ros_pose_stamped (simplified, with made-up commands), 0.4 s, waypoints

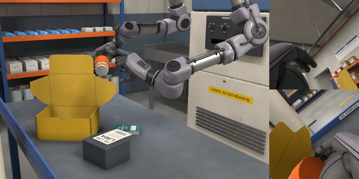R 349 -184 259, 25 87 -43, 89 -37 -25, 59, tips 14 10 124, 24 84 126, 5 85 125, -12 43 55, -28 40 51. L 370 131 285, 58 -75 -33, -30 18 -93, 80, tips 15 1 125, 25 -94 125, 5 -94 125, -11 -40 66, -27 -38 59. Base. Camera 701 1215 505, -33 -91 -26, -94 34 -1
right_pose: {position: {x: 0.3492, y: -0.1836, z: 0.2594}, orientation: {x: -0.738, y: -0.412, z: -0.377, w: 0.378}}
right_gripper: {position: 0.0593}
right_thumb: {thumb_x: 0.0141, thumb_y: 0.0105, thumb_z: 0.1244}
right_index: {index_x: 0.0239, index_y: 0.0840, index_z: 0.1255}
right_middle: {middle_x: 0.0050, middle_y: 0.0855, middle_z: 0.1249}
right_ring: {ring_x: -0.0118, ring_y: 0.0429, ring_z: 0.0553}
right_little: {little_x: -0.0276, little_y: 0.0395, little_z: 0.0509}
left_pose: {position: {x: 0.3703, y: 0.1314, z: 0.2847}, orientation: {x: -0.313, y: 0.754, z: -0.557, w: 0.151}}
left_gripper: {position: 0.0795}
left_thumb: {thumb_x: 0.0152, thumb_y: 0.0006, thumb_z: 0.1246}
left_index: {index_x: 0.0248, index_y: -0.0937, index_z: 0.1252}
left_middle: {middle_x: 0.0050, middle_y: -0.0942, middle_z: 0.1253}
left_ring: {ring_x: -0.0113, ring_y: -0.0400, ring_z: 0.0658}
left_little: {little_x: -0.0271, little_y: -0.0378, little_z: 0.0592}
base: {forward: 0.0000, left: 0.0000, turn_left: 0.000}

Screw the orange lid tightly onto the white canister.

right_pose: {position: {x: 0.3611, y: -0.1205, z: 0.3114}, orientation: {x: -0.520, y: -0.592, z: -0.434, w: 0.437}}
right_gripper: {position: 0.0446}
right_thumb: {thumb_x: 0.0183, thumb_y: 0.0491, thumb_z: 0.1152}
right_index: {index_x: 0.0219, index_y: 0.0642, index_z: 0.1233}
right_middle: {middle_x: 0.0050, middle_y: 0.0656, middle_z: 0.1208}
right_ring: {ring_x: -0.0116, ring_y: 0.0426, ring_z: 0.0556}
right_little: {little_x: -0.0274, little_y: 0.0396, little_z: 0.0508}
left_pose: {position: {x: 0.3260, y: 0.0870, z: 0.3130}, orientation: {x: -0.160, y: 0.696, z: -0.676, w: 0.182}}
left_gripper: {position: 0.0799}
left_thumb: {thumb_x: 0.0152, thumb_y: 0.0003, thumb_z: 0.1243}
left_index: {index_x: 0.0248, index_y: -0.0935, index_z: 0.1257}
left_middle: {middle_x: 0.0050, middle_y: -0.0940, middle_z: 0.1252}
left_ring: {ring_x: -0.0113, ring_y: -0.0400, ring_z: 0.0657}
left_little: {little_x: -0.0268, little_y: -0.0378, little_z: 0.0591}
base: {forward: 0.0001, left: 0.0001, turn_left: 0.000}
